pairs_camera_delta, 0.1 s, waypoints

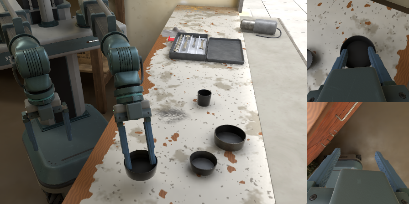R -279 109 774, 0 84 54, -89 25 -38, 80. L -29 138 643, 17 98 -4, -95 15 -26, 46. Camera 1217, 0 -85 -53

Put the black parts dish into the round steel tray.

R: position x=+0 y=+0 z=+0 rotation rx=-0.1 ry=-0.1 rz=-0.6 | L: position x=+31 y=-7 z=+11 grip=+7
